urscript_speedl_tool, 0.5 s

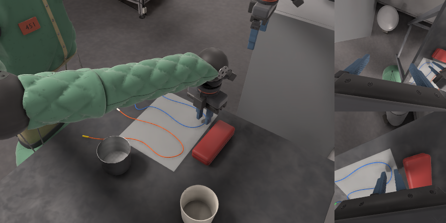R 117 695 618, 0 100 0, 74 0 -68, 22. L 293 535 828, 0 100 0, -50 0 -87, 110. Camera 1525, 0 73 68, 100 0 0

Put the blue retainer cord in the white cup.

speedl(in_tool([-0.002, 0.003, 0.012, 0.00, 0.00, 0.00]), a=5) # right
rq_move(204) # right
speedl(in_tool([0.000, 0.000, 0.000, 0.00, 0.00, 0.00]), a=5) # left
rq_move(0) # left
